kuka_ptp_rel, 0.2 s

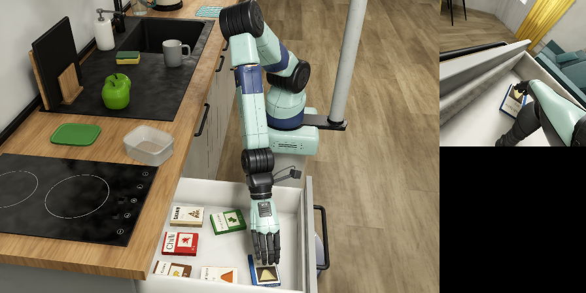R joints -58 46 30 105 -43 1 13, 42 558 57, -5 -1 -100, -24 97 0, 96, tips 15 -17 121, 21 110 122, 4 111 122, -13 111 119, -28 109 99. Camera 67 1335 975, 12 -79 -60, -99 -14 -1

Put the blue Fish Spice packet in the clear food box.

PTP_REL {A1 0.43, A2 1.48, A3 1.24, A4 -2.39, A5 -0.23, A6 1.72, A7 -0.53}
